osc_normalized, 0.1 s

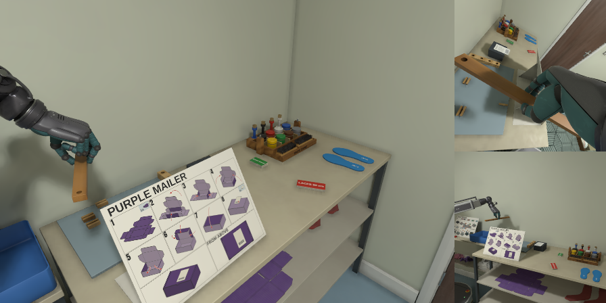R 442 -461 344, 13 -4 -99, -36 -93 -1, 21, tips 15 30 121, 24 66 123, 7 66 122, -8 28 64, -17 31 56. Base. Camera -254 -297 675, 65 -60 -46, -69 -73 -2

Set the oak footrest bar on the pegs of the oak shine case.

[0.000, 0.000, 0.000, 0.000, 0.000, 0.000, 0.85, 0.000, 0.000, 0.000, 0.000, 0.000, 0.000, 0.000, 0.000, 0.000, 0.000, 0.000, 0.000, 0.000, 0.000, 0.000, -0.177, -0.017, 0.000]
